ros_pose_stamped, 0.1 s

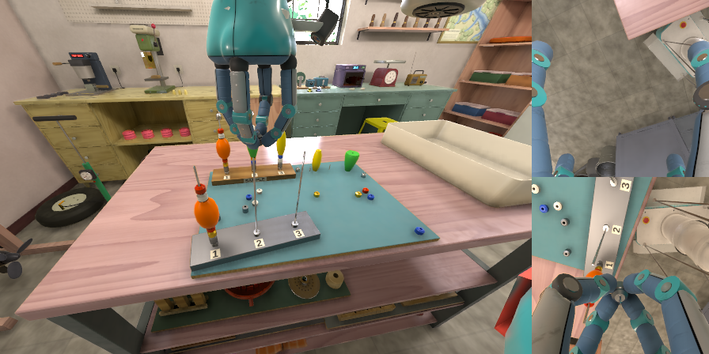R 337 -146 258, -1 0 -100, -66 75 0, 11, tips 0 -13 123, 13 0 123, 0 11 124, -12 0 123. L 476 258 403, 0 0 -100, 0 -100 0, 126, tips 0 73 123, 73 0 123, 0 -73 123, -73 0 123. Base. Head -32 34. Camera 151 -46 340, 70 -43 -57, -52 -85 0
right_pose: {position: {x: 0.3366, y: -0.1463, z: 0.2582}, orientation: {x: 0.353, y: -0.935, z: 0.001, w: 0.004}}
right_gripper: {position: 0.0106}
right_thumb: {thumb_x: 0.0000, thumb_y: -0.0134, thumb_z: 0.1230}
right_index: {index_x: 0.0128, index_y: 0.0000, index_z: 0.1234}
right_middle: {middle_x: 0.0000, middle_y: 0.0106, middle_z: 0.1237}
right_ring: {ring_x: -0.0118, ring_y: 0.0000, ring_z: 0.1233}
left_pose: {position: {x: 0.4761, y: 0.2582, z: 0.4031}, orientation: {x: -1.000, y: -0.001, z: 0.002, w: 0.000}}
left_gripper: {position: 0.1261}
left_thumb: {thumb_x: 0.0000, thumb_y: 0.0727, thumb_z: 0.1231}
left_index: {index_x: 0.0728, index_y: 0.0000, index_z: 0.1231}
left_middle: {middle_x: 0.0000, middle_y: -0.0728, middle_z: 0.1231}
left_ring: {ring_x: -0.0728, ring_y: 0.0000, ring_z: 0.1231}
base: {forward: 0.0000, left: 0.0000, turn_left: 0.000}
head: {pan: -0.551, tilt: 0.601}

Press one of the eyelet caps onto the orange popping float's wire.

right_pose: {position: {x: 0.3652, y: -0.1092, z: 0.2699}, orientation: {x: 0.349, y: -0.937, z: 0.001, w: 0.004}}
right_gripper: {position: 0.0064}
right_thumb: {thumb_x: 0.0000, thumb_y: -0.0124, thumb_z: 0.1225}
right_index: {index_x: 0.0110, index_y: 0.0000, index_z: 0.1226}
right_middle: {middle_x: 0.0000, middle_y: 0.0083, middle_z: 0.1229}
right_ring: {ring_x: -0.0098, ring_y: 0.0000, ring_z: 0.1223}
left_pose: {position: {x: 0.4761, y: 0.2583, z: 0.4031}, orientation: {x: -1.000, y: -0.001, z: 0.002, w: 0.000}}
head: {pan: -0.549, tilt: 0.601}
